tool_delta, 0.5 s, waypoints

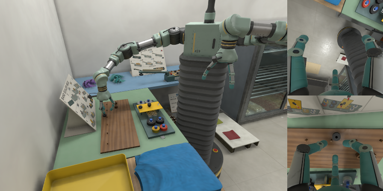R -284 607 984, 1 100 0, 31 -1 95, 48, tips 0 -32 146, 28 15 146, -28 16 146. L 365 313 749, 0 100 0, -91 0 41, 142, tips 0 82 147, 71 -41 147, -71 -41 147. Base. Camera 674, -2 46 89, 100 4 0

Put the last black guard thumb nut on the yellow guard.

R520494522500501474501t500500500i500500500m500500500 L500500500 B500500500
